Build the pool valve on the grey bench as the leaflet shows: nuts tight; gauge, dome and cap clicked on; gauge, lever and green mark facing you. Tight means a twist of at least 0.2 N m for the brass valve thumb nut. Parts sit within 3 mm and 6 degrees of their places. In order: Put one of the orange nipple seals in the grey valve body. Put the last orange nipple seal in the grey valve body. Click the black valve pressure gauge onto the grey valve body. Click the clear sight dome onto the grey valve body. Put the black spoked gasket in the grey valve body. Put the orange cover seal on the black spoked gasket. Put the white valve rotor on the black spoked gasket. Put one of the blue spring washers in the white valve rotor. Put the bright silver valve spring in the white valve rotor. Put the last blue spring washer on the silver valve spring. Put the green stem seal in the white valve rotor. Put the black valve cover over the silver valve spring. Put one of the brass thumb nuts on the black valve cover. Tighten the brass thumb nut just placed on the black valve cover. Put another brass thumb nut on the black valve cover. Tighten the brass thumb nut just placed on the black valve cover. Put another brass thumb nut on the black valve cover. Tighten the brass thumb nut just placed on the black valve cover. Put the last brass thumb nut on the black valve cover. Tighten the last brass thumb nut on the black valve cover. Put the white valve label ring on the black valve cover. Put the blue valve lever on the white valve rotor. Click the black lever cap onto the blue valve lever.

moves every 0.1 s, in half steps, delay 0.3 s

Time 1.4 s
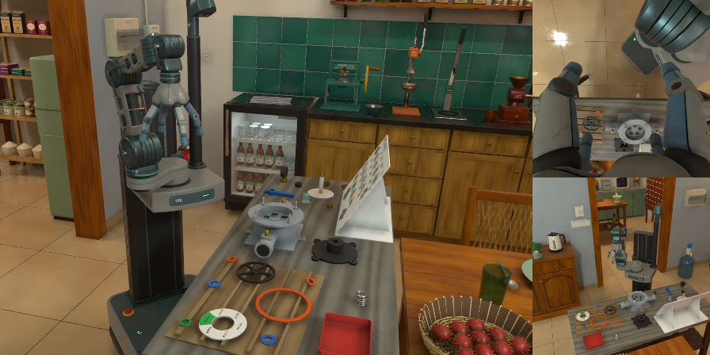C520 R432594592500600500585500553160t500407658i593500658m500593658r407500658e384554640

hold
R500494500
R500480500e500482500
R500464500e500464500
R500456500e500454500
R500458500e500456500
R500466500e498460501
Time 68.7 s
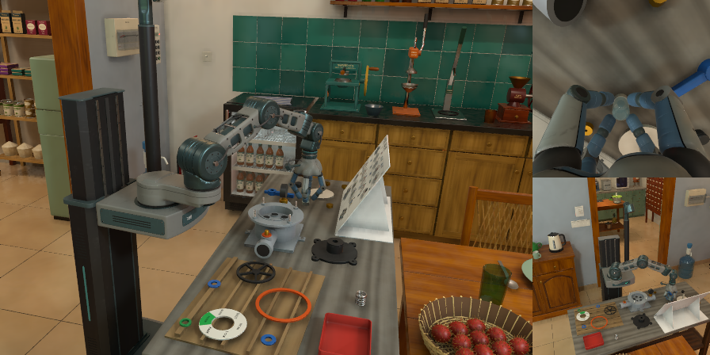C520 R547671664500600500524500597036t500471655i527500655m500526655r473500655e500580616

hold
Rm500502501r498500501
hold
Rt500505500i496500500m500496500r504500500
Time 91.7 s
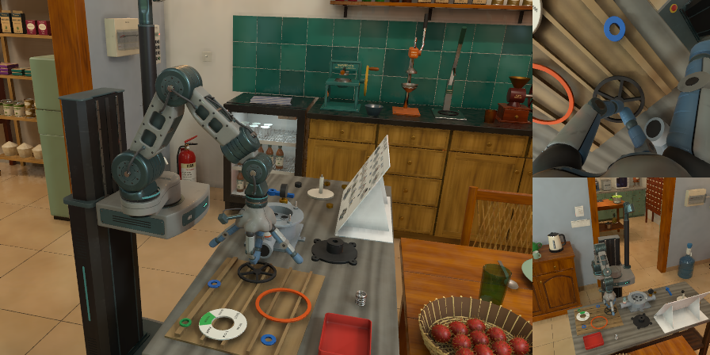C520 R498663529500600500531500595000t500493658i627500635m500510659r374500636e447548542

Ri502500498r498500498
Ri502500498r498500498
Rr498500498
Rr498500498
hold
Rt500491499i494500506m500506499r505500506
Rt500482500m500514499
Rt500485499
Rt500491500
hold
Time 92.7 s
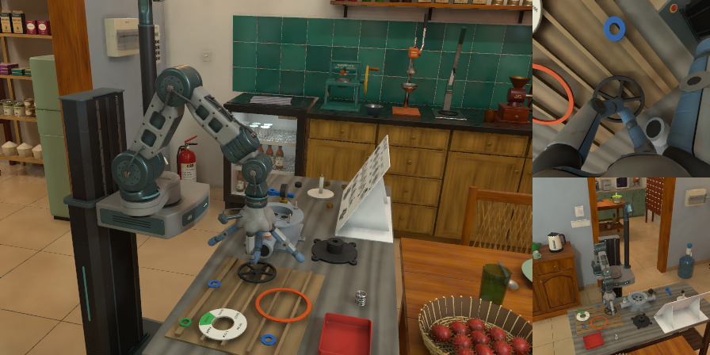C520 R498663529500600500531500595000t500492658i629500633m500510658r370500632e447548542

hold
hold
hold
R502512500
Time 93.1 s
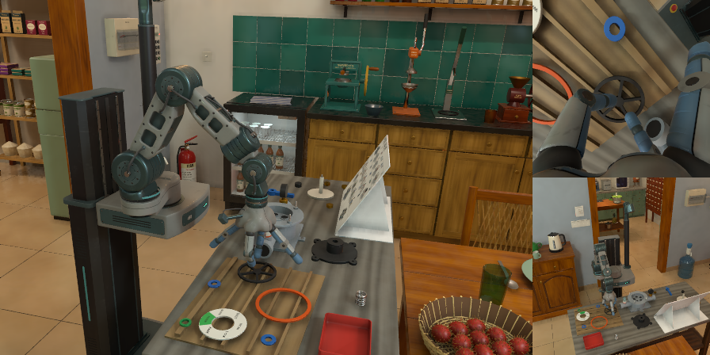C520 R498663529500600500531500595028t500477658i624500638m500523658r376500638e447548542

R502526500500498500500
R502536500
R502538500
R500532498
R500520498
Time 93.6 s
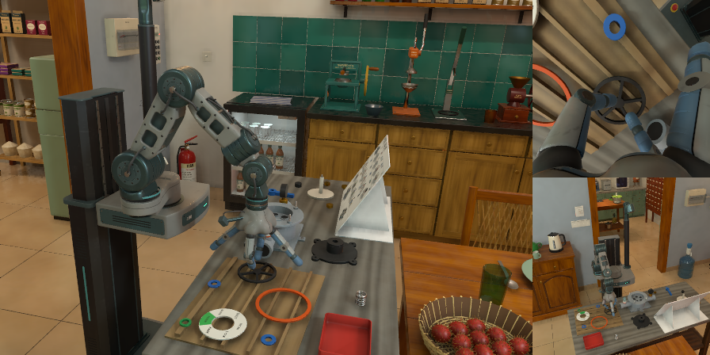C520 R498666529500600500530500595028t500477658i624500638m500523658r376500638e449549542

R500510500
hold
hold
hold
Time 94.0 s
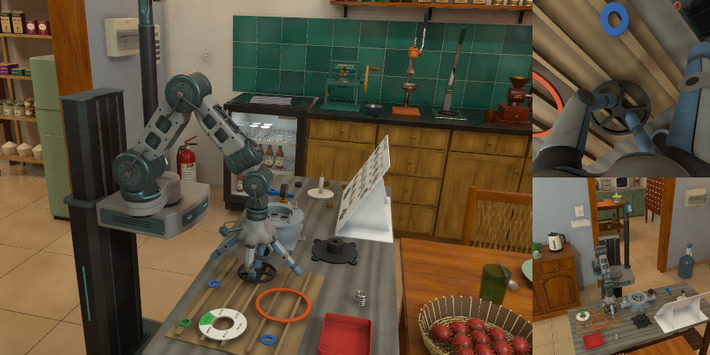C520 R499672529499600500530500595028t500477658i624500638m500524658r376500638e454552540

hold
Rt500505500m500495500
hold
Rt500505500m500495500
Rt500506500m500495500
Rt500502499m500497499
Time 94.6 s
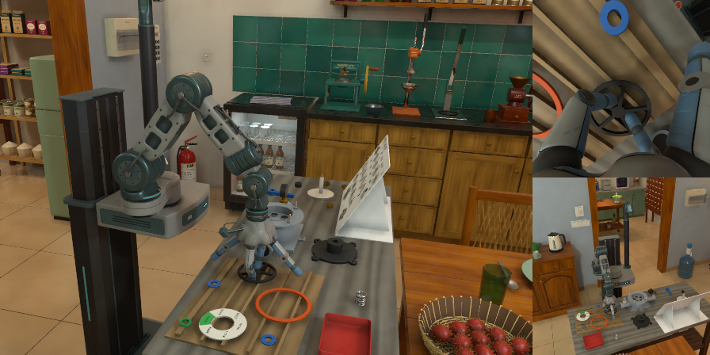C520 R499673529500600500530500595024t500479658i624500638m500522658r376500638e454552540

Rt500505497i497500503m500492496r502500502
Rt500506496i493500506m500489494r506500506
Rt500505497m500492496r507500506
Rt500504498i493500506m500494497r507500506
Ri493500505r506500504
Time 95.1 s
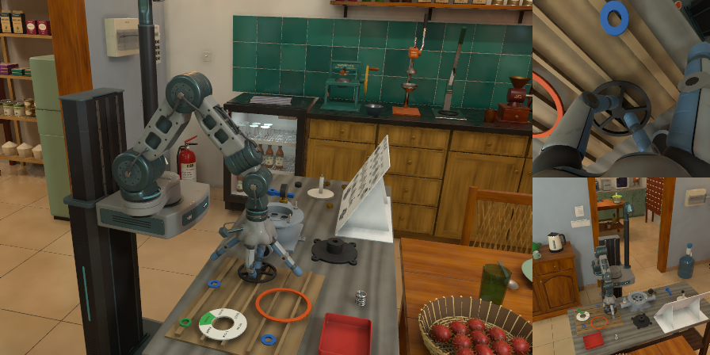C520 R499673529500600500530500595019t500482658i624500638m500519658r376500638e454552540

Ri493500505r505500504
Ri495500503
Ri495500504r505500504
Ri495500503r501500501
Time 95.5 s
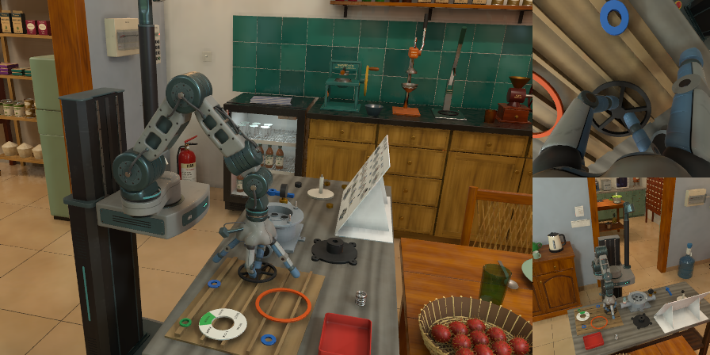C520 R499673529500600500530500595018t500482657i616500645m500519657r384500645e454552540

R500492500r499500499
R500478500i500500499
R500466500t500503499i499500500
R500456500
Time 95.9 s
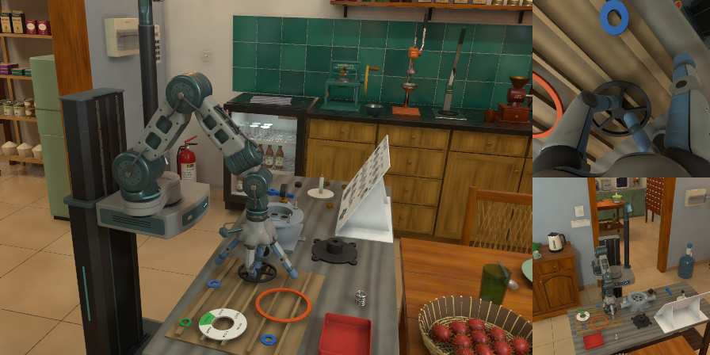C520 R499673529500600500530500595018t500482657i611500649m500519657r388500648e454552540

R500462500
R500480500t500504498i499500501
Ri498500501
Ri499500501
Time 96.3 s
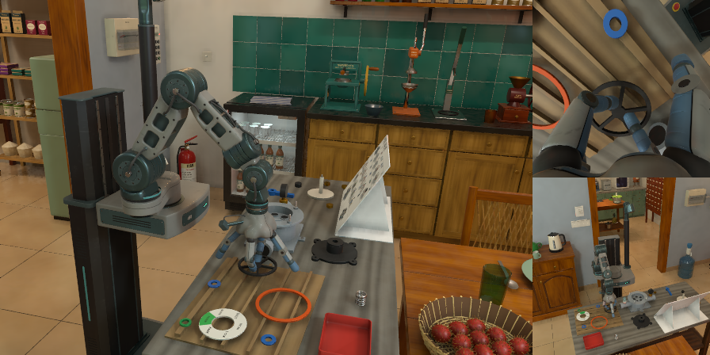C520 R499666529500600500530500595018t500482657i608500650m500519657r386500647e450549541

hold
Ri505500497r498500498
Ri506500496
Ri506500496
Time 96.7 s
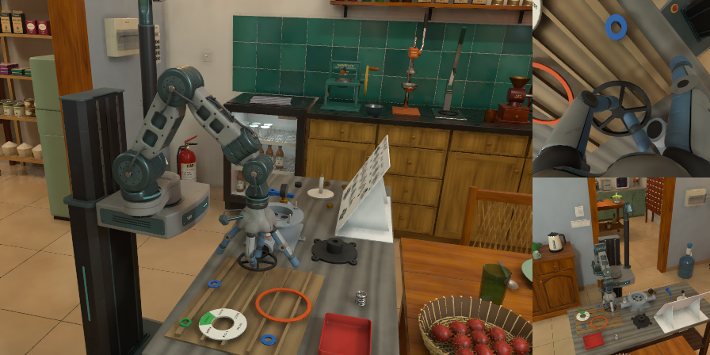C520 R499664529500600500530500595018t500482657i606500651m500519657r386500647e448549542

Ri506500496r498500498
Ri506500496
Ri506500496r498500498
Ri505500496
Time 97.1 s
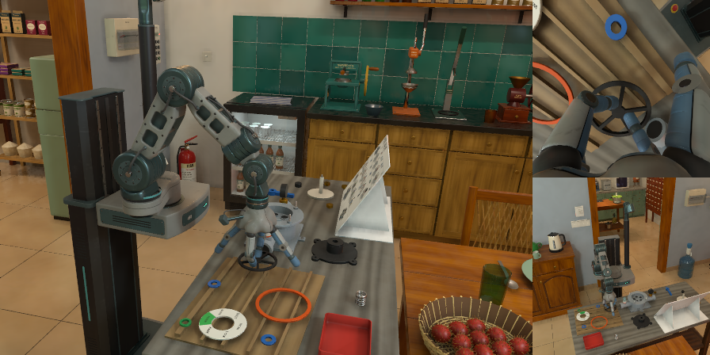C520 R499664529500600500530500595018t500482657i611500648m500519657r384500645e448549542

Rr497500498
hold
hold
R500484500
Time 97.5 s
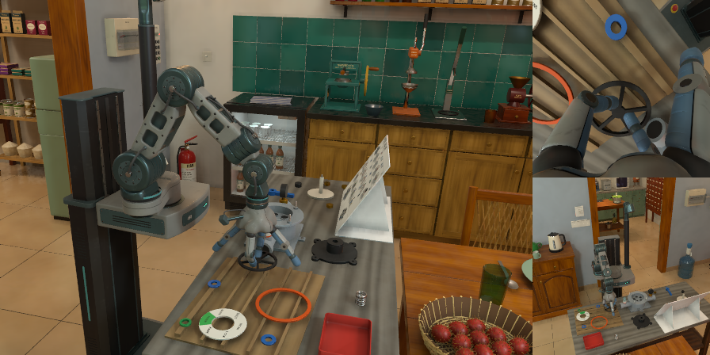C520 R499664529500600500530500595018t500482657i618500643m500519657r383500644e449549542

R500466500
R500442504
R502426510
R506424520502498500500
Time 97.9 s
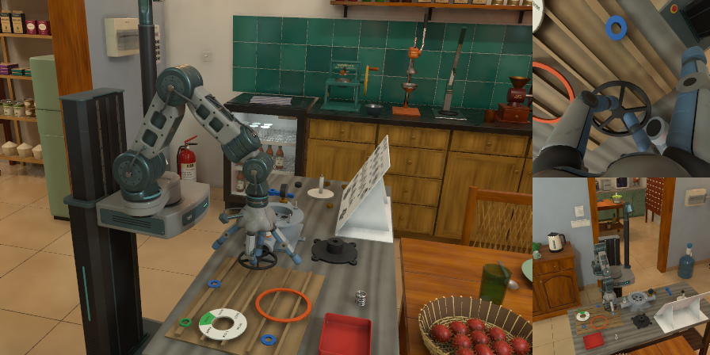C520 R499662529500600500530500595018t500482657i619500642m500519657r380500642e448548542

R508430530
R510442542
R512452554500498500500
R515464566
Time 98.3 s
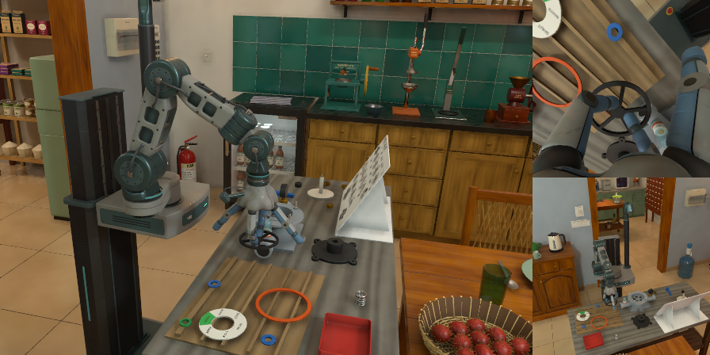C520 R499647532500600500529500596018t500482657i619500642m500519657r380500642e440544545

R519474578
R521488590500498502500
R521500596500496500500
R521512600
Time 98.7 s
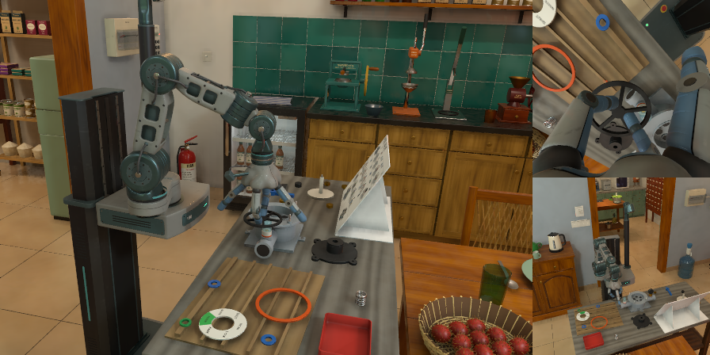C520 R502637545501600500529500596018t500482657i619500642m500519657r380500642e436542548

R523518602502498500500e540508526
R523522604e546514530
R523526602502496500500
R521532594
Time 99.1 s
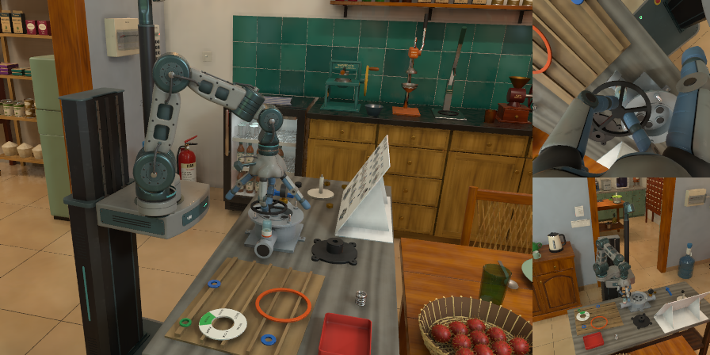C520 R507638565501600500527500596018t500482657i619500642m500519657r380500642e441542552

R521538584
R513542562
R508540540
R504532520
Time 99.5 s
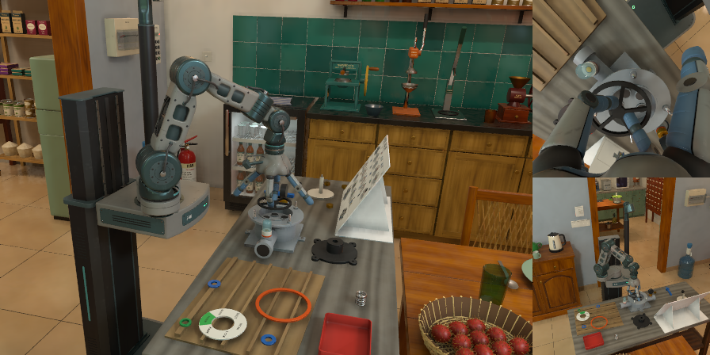C520 R512644586500600500525500597018t500482657i619500642m500519657r380500642e452544560

R502522506
R500510500
hold
hold
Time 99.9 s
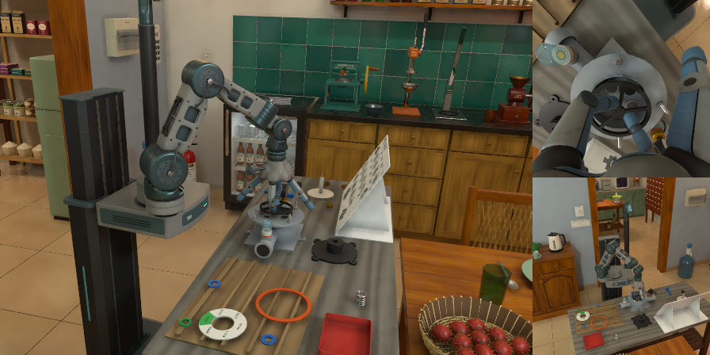C520 R513652594500600500525500597018t500482657i619500642m500519657r380500642e459547565

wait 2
R500506500500498500500
R500510498
R500512498498498500500
R498512498
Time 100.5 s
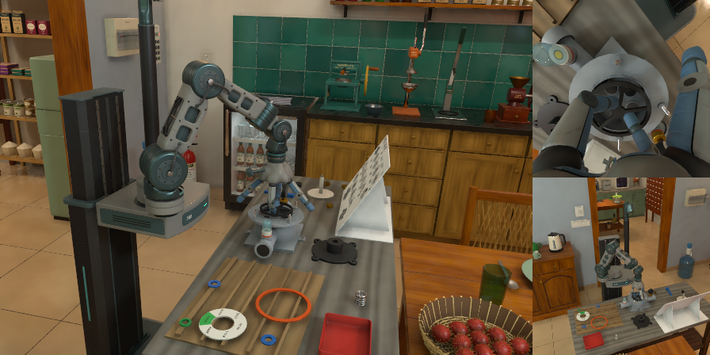C520 R513653594500600501525499597018t500482657i619500642m500519657r380500642e460547566

R498516502
R500518500
R500514500
R500510500
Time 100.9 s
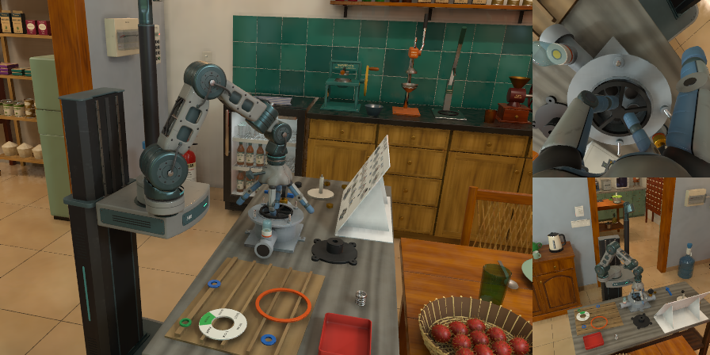C520 R513655593500600500524500597018t500482657i619500642m500519657r380500642e461548566

hold
R500502500
hold
hold
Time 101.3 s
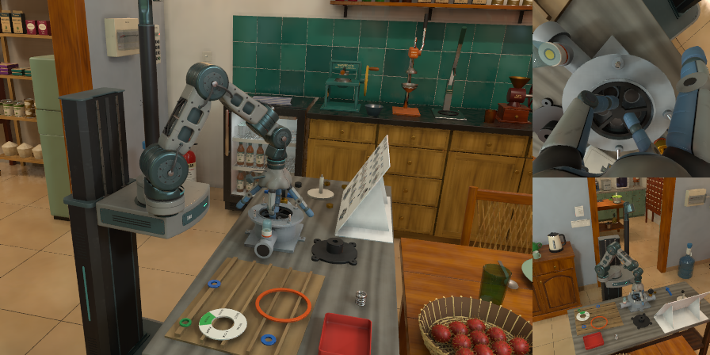C520 R513658594500600500524500597018t500482657i619500642m500519657r380500642e462549567

Rt500502499i502500498m500497499r499500499
Rt500501500i499500500m500501500r499500500
Rt500498500i499500500m500502500
Rt500496500i499500501m500504500
Rt500496500
Rt500497500i501500499
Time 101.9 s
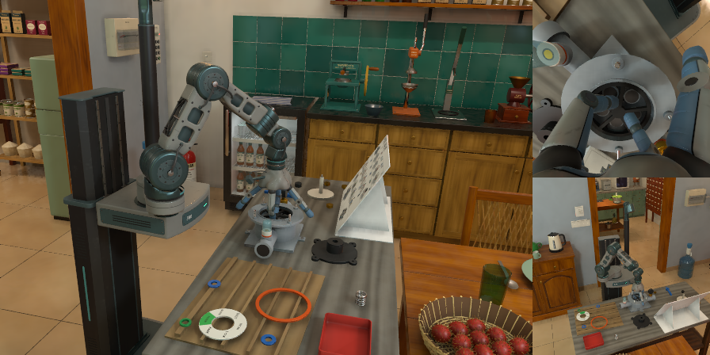C520 R513659594500600500524500597019t500482657i620500641m500519658r380500642e462549567

Rt500498500i503500498r498500498
Ri504500497m500501500r497500497
Rt500499500i503500498
Ri503500498r498500498
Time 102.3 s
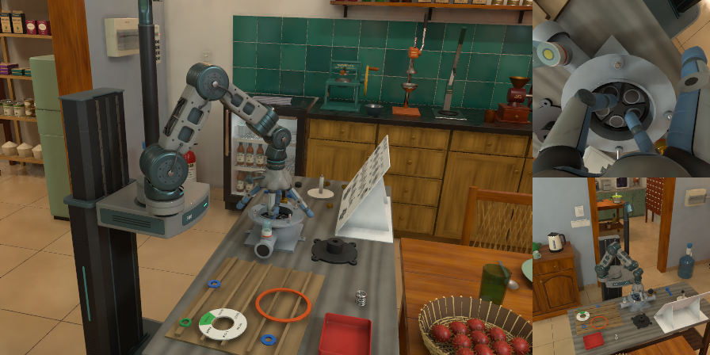C520 R513659594500600500524500597026t500478657i619500642m500523658r380500642e462549567

Rr498500498
hold
Rr499500499
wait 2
R500486500
R500468500
R500444500
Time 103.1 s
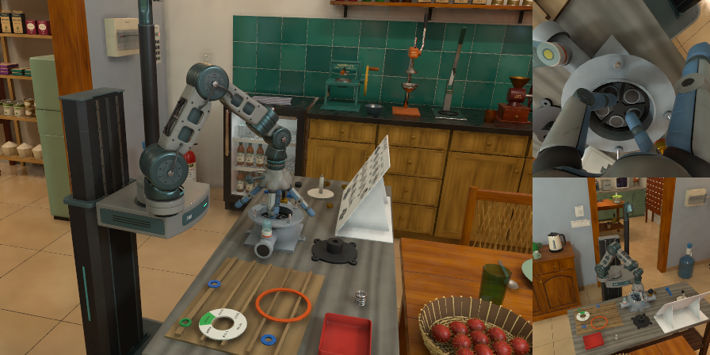C520 R513659594500600500524500597029t500476657i624500638m500524658r376500638e462549567

R500428500
R500436500
R500458500500500502500
R502480500
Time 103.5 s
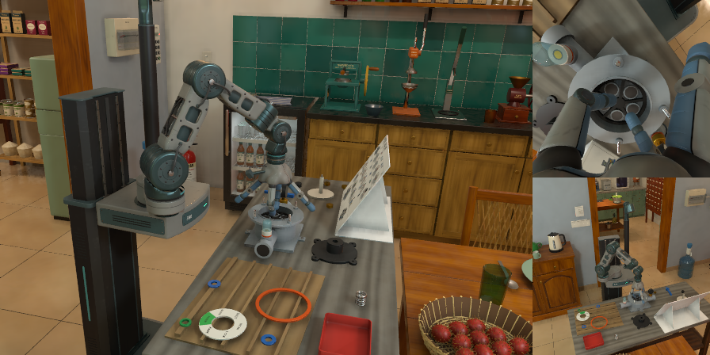C520 R513652594501600500524500597029t500476657i624500638m500524658r376500638e459547566

hold
hold
hold
Rt500496501i499500501m500504501r501500501
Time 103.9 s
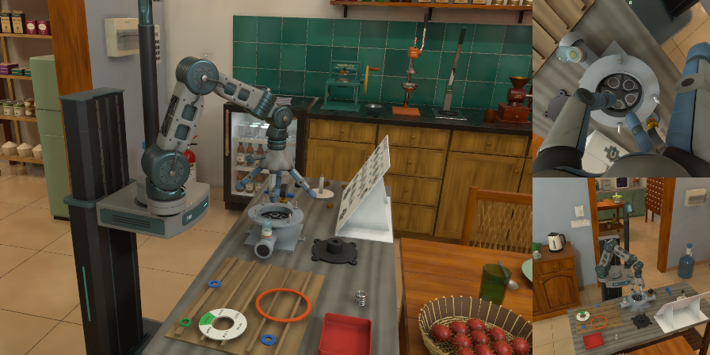C520 R513642594500600500524500597029t500476657i624500638m500524658r376500638e456545563

Rt500480506i492500507m500520506r508500507
Rt500455506i481500514m500545506r519500514
Rt500445501i474500517m500560500r527500517
Rt500450495i476500514m500553495r524500514
hold
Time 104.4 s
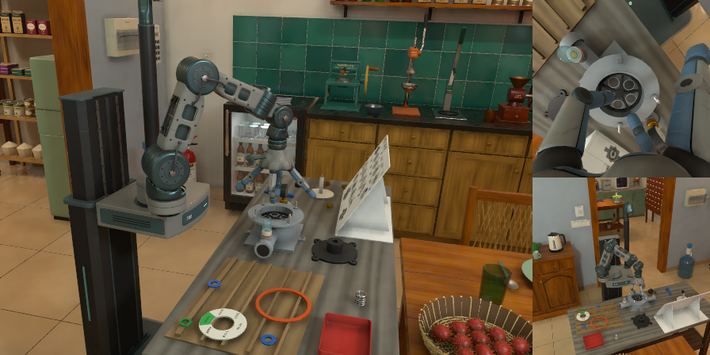C520 R513642594500600500524500597049t500465661i621500641m500533661r379500641e456545564

Rt500486496
Ri497500501
Rm500502499
R500494496t500504500i494500500m500496499r506500500
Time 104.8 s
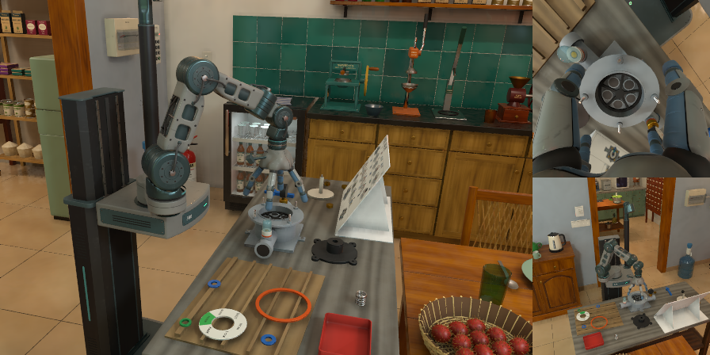C520 R513642594500600500524500597160t500409659i595500657m500590659r404500657e456545564

R500484488t500505500i495500500
R500480464500498500500
R501482432500492500500t500504500i496500500m500496500r504500500
R503490404500488500500t500501500i497500501m500496501r503500501
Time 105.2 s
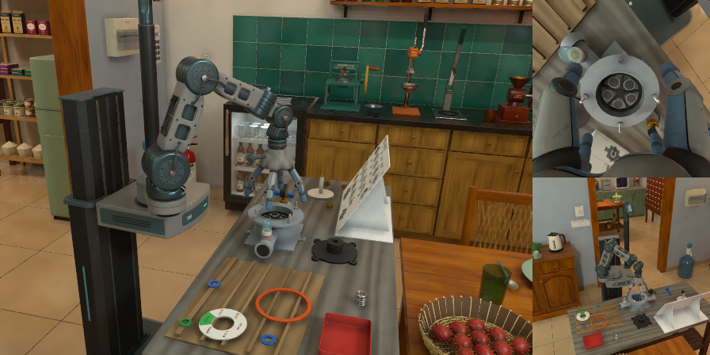C520 R513641593500600500524500597160t500409658i591500658m500591658r409500658e456545563

R505496392500486500500t500505501i491500502m500491502r509500502
R505502388500484500500t500501500i498500501m500498501r502500501
R505506388500482500500t500504501i494500502m500493502r507500502
R503508388498482500500t500499499i502500499m500501499r499500499
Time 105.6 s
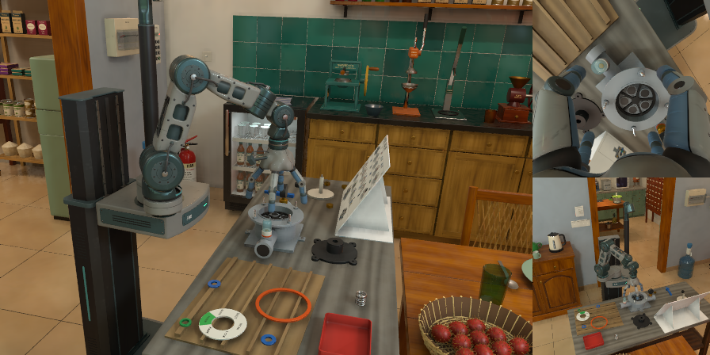C520 R514638577500600500518500598154t500413658i586500658m500586658r414500658e452543558

R505508388498480500500t500503501i495500501m500494501r505500501e496512470
R505510388498478500500t500498499i504500498m500504498r496500498
R503510388500478500500i503500498
R505510388500480498500
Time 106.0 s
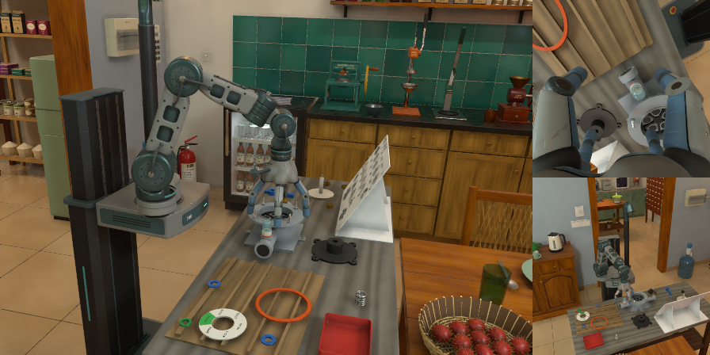C520 R515639554500600500504500600147t500416658i582500659m500581659r418500659e449544552

R505512388498480498500m500503499
R503516390498480500500
R505520390498480500500
R505528394498480498500
